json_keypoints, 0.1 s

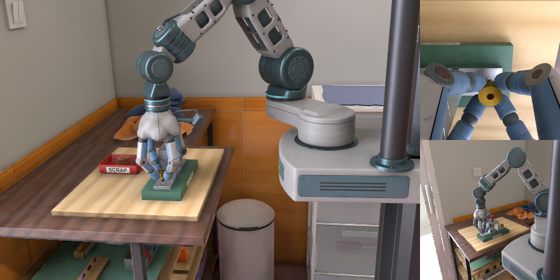R 463 94 79, 0 0 -100, 73 68 0, 20, tips 0 -20 156, 20 0 156, 0 19 156, -19 0 156. Base. Camera 194 1112 502, 14 -94 -31, -99 -13 -4
{"arm": {"points": [463.2, 93.6, 198.7, 448.3, 80.1, 78.7, 477.7, 107.7, 78.7], "thumb": [0.0, -20.0, 155.6], "index": [20.4, 0.0, 155.9], "middle": [0.0, 19.3, 156.4], "ring": [-18.9, 0.0, 156.0]}, "base": [0.0, 0.0, 0.000]}

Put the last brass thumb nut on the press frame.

{"arm": {"points": [463.8, 94.3, 193.6, 454.5, 86.0, 73.6, 472.9, 103.3, 73.7], "thumb": [0.0, -9.3, 150.6], "index": [1.5, 0.0, 146.1], "middle": [0.0, 0.1, 146.0], "ring": [0.1, 0.0, 146.1]}}
